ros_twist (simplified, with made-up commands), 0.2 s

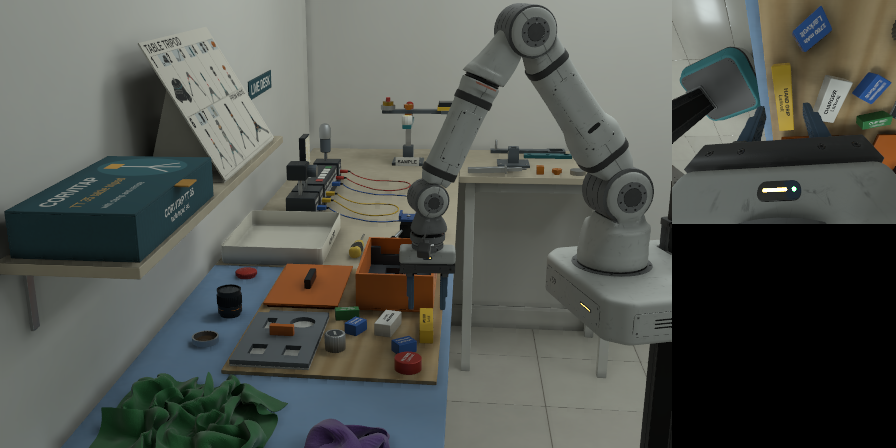R 473 15 74, 0 0 -100, 96 -27 0, 53. Base. Camera 923 1564 743, -16 -94 -29, -98 17 -2

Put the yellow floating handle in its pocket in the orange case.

twist: {linear: {x: 0.000, y: 0.000, z: -0.006}, angular: {x: 0.00, y: 0.00, z: 0.00}}
gripper: {position: 0.054}
cmd_vel: {linear: {x: 0.000, y: 0.000}, angular: {z: 0.00}}
